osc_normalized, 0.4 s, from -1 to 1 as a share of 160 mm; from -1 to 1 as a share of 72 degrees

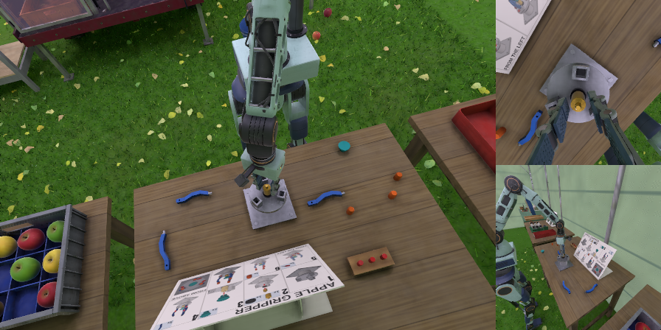R 471 -137 993, 0 -1 -100, -63 -77 0, 35. Base. Camera 812 -188 1725, -51 2 -86, 24 96 -12

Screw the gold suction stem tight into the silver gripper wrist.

[0.003, -0.001, 0.001, 0.006, 0.003, 0.623, 0.49, 0.000, 0.000, 0.000]
